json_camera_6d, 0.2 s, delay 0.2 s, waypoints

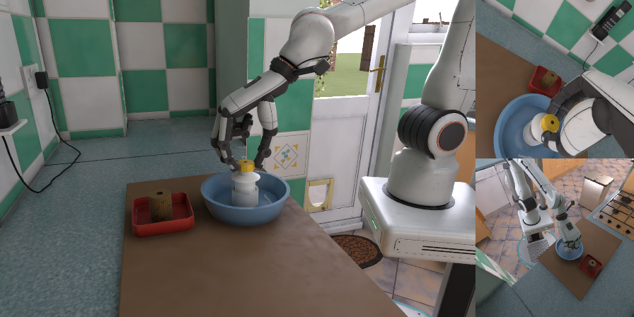R 18 4 691, 0 94 35, -99 4 -11, 32, tips 22 40 176, 34 93 178, 9 92 178, -14 57 93, -30 56 84. Base. Camera 375, 0 -93 -36
{"arm": {"position": [0.018, 0.004, 0.691], "rotation": [0.114, 0.346, -0.931, -0.993, 0.039, -0.107], "gripper": 0.032, "thumb": [0.022, 0.040, 0.176], "index": [0.034, 0.093, 0.178], "middle": [0.009, 0.092, 0.178], "ring": [-0.014, 0.057, 0.093], "little": [-0.030, 0.056, 0.084]}, "base": [0.000, 0.000, 0.000]}

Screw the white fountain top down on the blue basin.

{"arm": {"position": [0.018, 0.003, 0.691], "rotation": [0.121, 0.337, -0.934, -0.993, 0.038, -0.115], "gripper": 0.012, "thumb": [0.025, 0.076, 0.163], "index": [0.031, 0.073, 0.172], "middle": [0.008, 0.075, 0.170], "ring": [-0.014, 0.058, 0.087], "little": [-0.029, 0.057, 0.079]}, "base": [0.000, 0.001, 0.000]}
